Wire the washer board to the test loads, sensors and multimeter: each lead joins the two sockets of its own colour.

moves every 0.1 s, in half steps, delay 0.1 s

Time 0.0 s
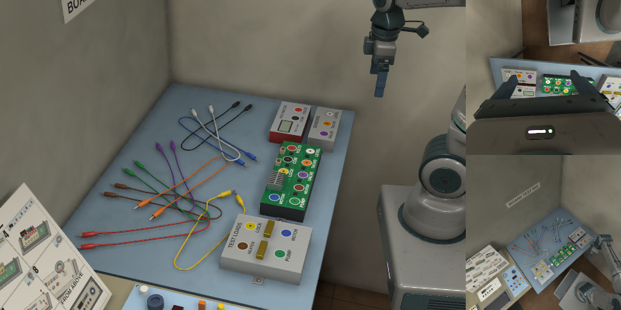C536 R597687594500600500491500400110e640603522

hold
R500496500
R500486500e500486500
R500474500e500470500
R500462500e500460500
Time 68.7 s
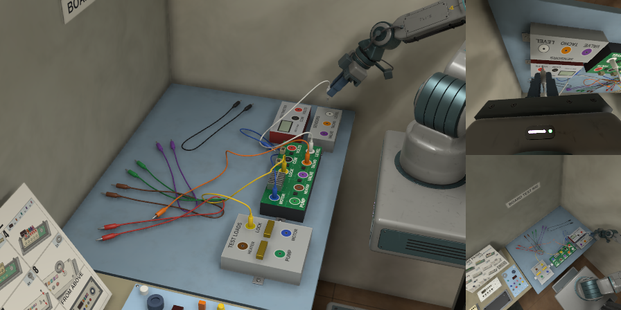C536 R578723644442581505492501400011e672628597

R502530500
R500510500
hold
hold
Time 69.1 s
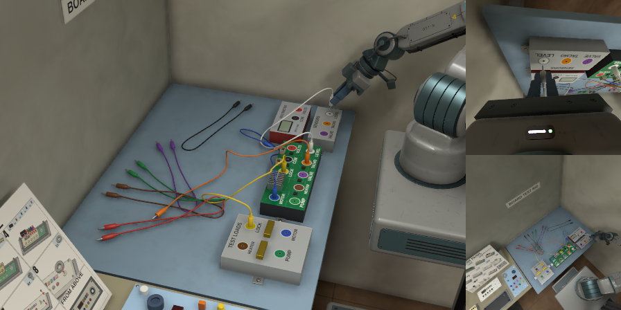C536 R580729643441581505490500400011e673632598

R498508498
R499516494
R499516494
R498510498
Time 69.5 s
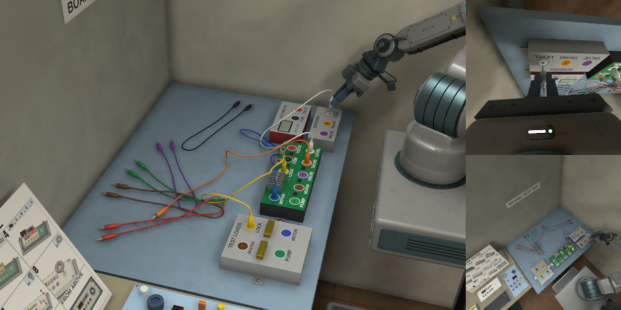C536 R580731643441581505490500400011e673632598

R498510500
R500510500
hold
hold
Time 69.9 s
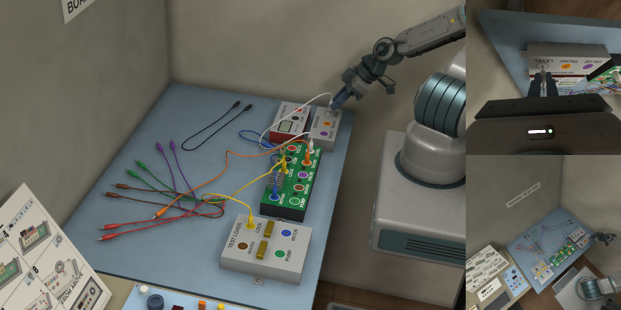C536 R580733643441581505490500400011e672634599

hold
R500510500
R500520500
R500526500
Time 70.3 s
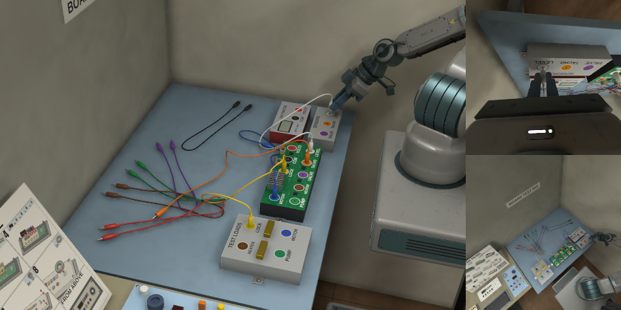C536 R580734643441581506490500400011e672634599

R500528498
R500526498
R500522500
hold
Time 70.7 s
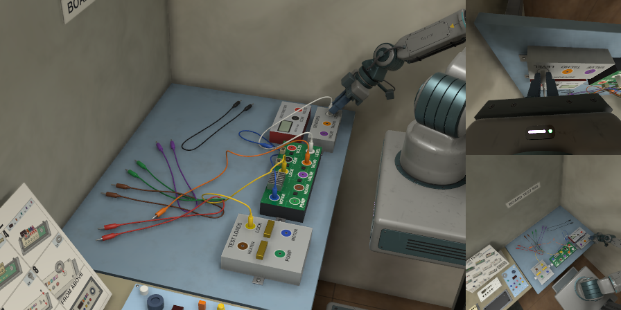C536 R580737643440580506490500400011e673637600

hold
R500508498
R500500498
R500498498
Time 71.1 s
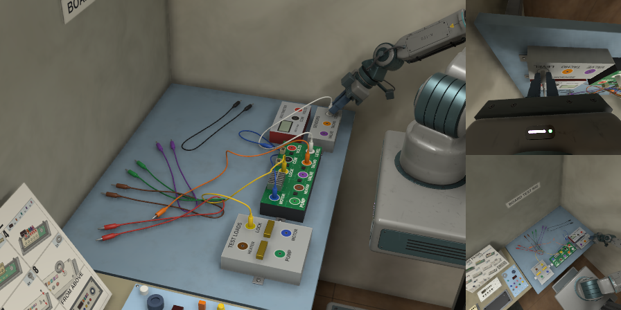C536 R580737643440580506490500400011e673637600

hold
hold
hold
R502498498500500500511
hold
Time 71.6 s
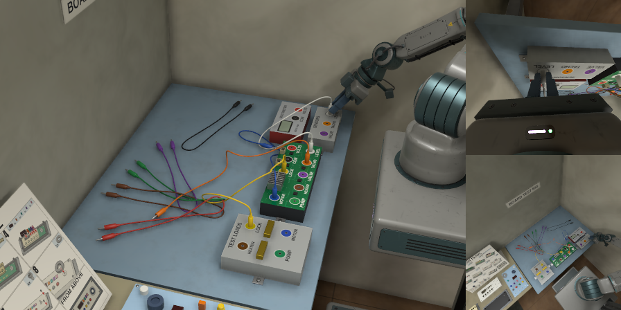C536 R580737643441581506490500400011e672635600

hold
R500498500
R502482500
R506452499
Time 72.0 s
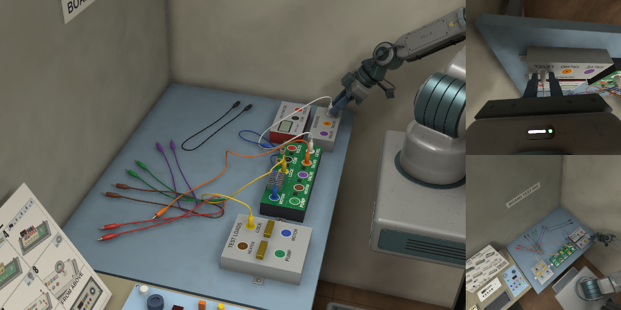C536 R580736642441581506490500400022e672635600

R505430495499494496500e511466478
R494422489498480489500e499462485
R477434483499470485500e477462501
R456454476502466484500
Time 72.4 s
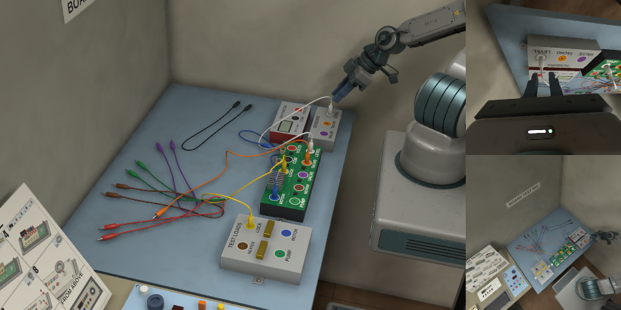C536 R581723641444583502496500400022e673628596

R443476471502464484500
R439490470502464482500
R439496470504466482500
R437500470506466483500
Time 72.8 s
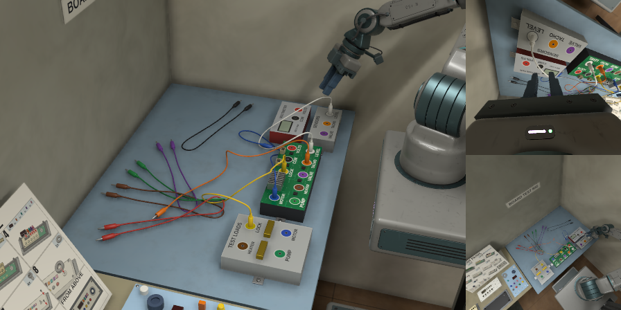C536 R570717636456589490522500403022e661622602

R437502470507466485500
R437502470507464485500
R437502468508464483500
R437502470510466484500
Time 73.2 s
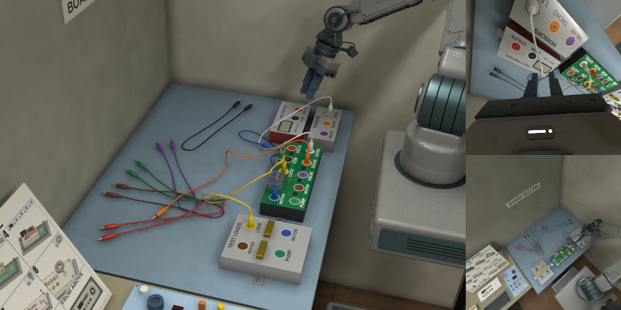C536 R557717629470594484547500412022e644619608

R437502470511466486500e419498515
R437504470511464488500
R435506469511464488500
R435506469513466488500
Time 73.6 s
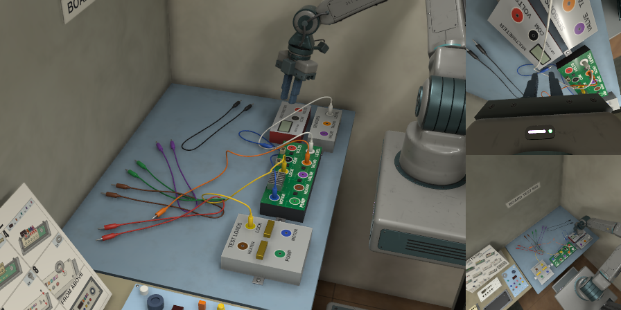C536 R543718623485598486568500427022e626618611

R437506468515466489500
R437506468517466489500
R436508467516466491500
R436510467516466491500e422508491
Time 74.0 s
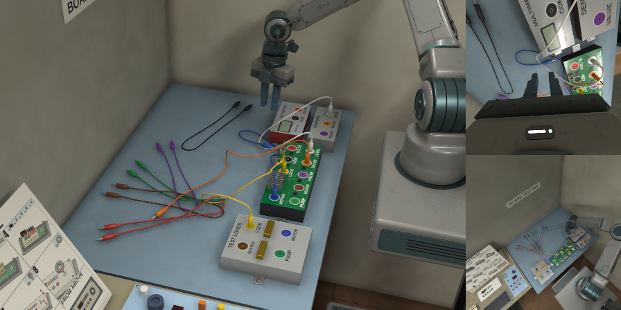C536 R529719616496600494585500447022e608617611

R437508470516464493500
R437508468515464495500
R436508467517466496500
R436508467519466496500
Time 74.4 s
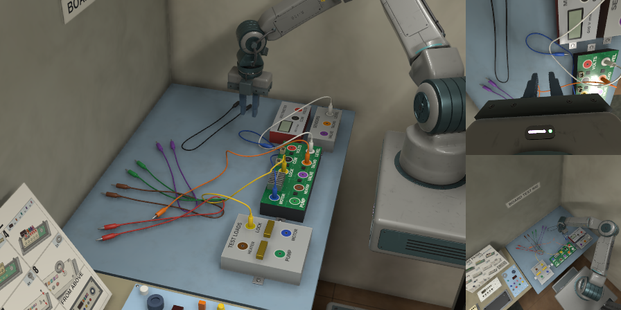C536 R516721610502600505596500471022e591619608

R436508467519464498500
R436508467516464500500
R437508468516466500500e442512477
R438508466518466502500e444512475
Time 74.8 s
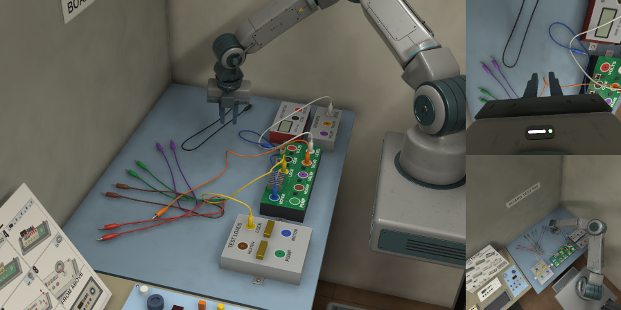C536 R502723603501598519600500497022e576620602

R436508465518466502500e447510472
R436508465518466504500e448510468
R438508466517464506500e454510469
R438508466517464506500e459512472
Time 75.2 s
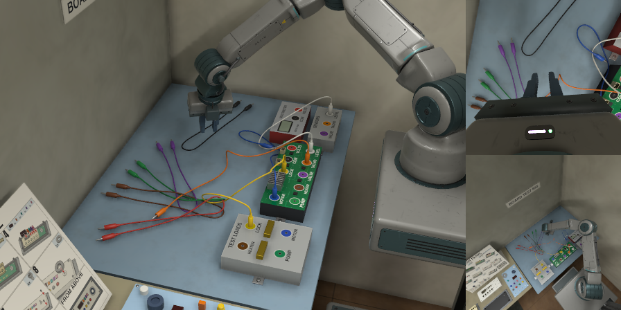C536 R488725595493595531597500522022e564623596

R438508466517466508500
R436508465517466508500
R436508465516464510500
R438508466514464509500
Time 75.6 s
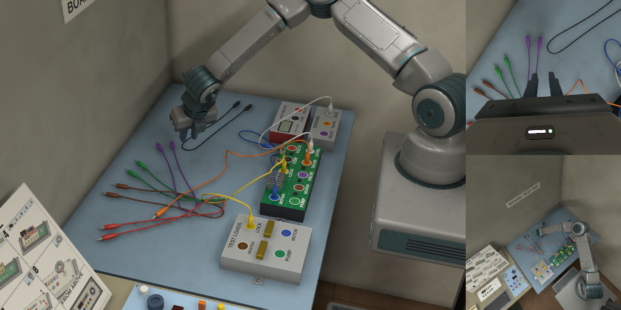C536 R474726588480590539588500547022e556625590

R440508466514466511500
R438508466513466513500
R438508464513464513500
R438508466512464513500e480524489
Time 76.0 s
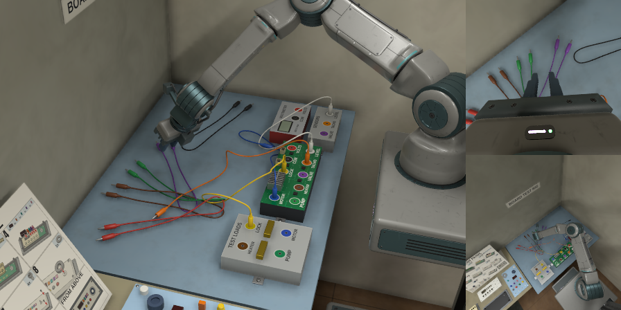C536 R461728581462583540573500568022e549628585

R438508466511466515500e481528492
R440508464509466516500e483528492
R440510464509464516500e485530495
R440512466509464516500e486534497
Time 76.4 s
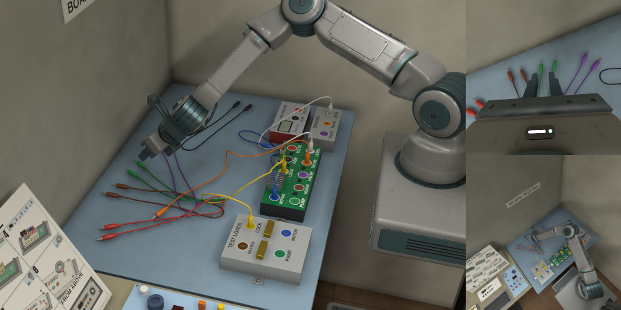C536 R448730573444576534553500585022e545634582

R443522469507466516500e487546501
R451534473507468516500
R465542480503474513500
R482546490500486508500
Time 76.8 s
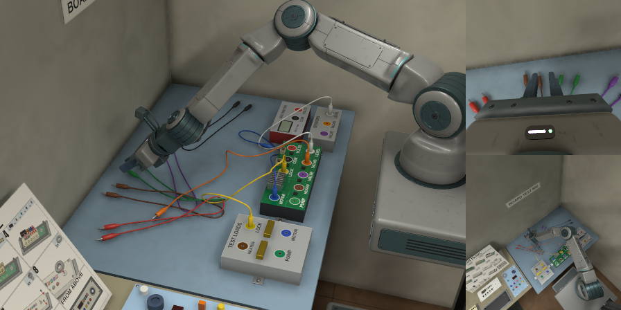C536 R435735566429567522529499596022e542643582

R496536499
hold
R502502500500500500500
hold
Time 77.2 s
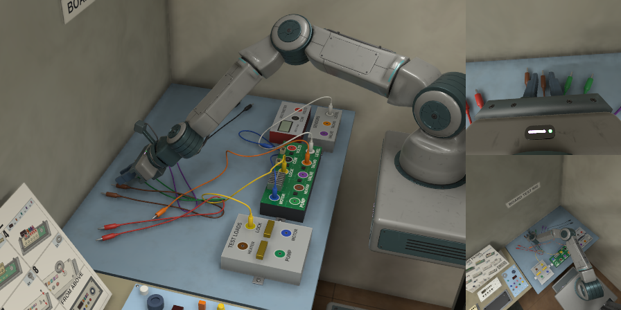C536 R433742565425564518523500597022e541651583

R500500500
R500508500
R500524498500498500500
R501532496
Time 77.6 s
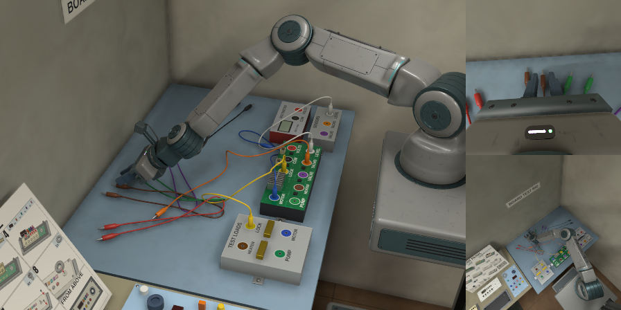C536 R433743565425564518523500597022e541652583

R500526498
R500514500
hold
hold
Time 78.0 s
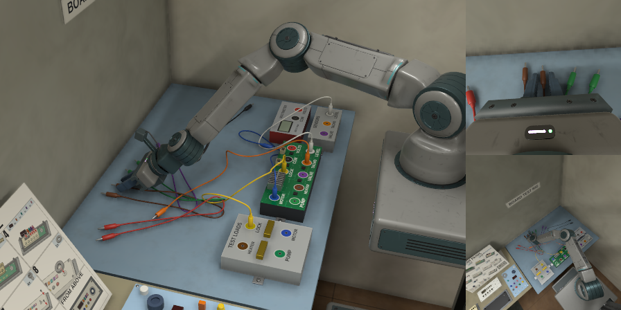C536 R433748564425564517522500597022e540656583

R502500500500500500478
hold
hold
hold
